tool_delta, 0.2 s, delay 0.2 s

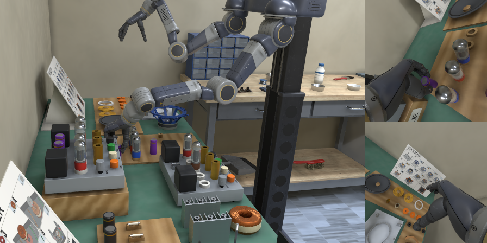R -232 220 1857, 0 100 0, -97 0 -25, 96, tips 15 -12 123, 21 106 124, 4 106 125, -13 107 122, -28 104 102. L -208 548 1250, 0 100 0, 90 0 -43, 23, tips 15 -27 125, 24 -65 125, 6 -66 126, -10 -40 66, -21 -39 60. Base. Camera 595, 2 33 95, 100 -6 0

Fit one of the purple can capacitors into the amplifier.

R500500500t500500500 L499504474500500500482t502482495i499506498m500508497r500500497l501500497 B500500500
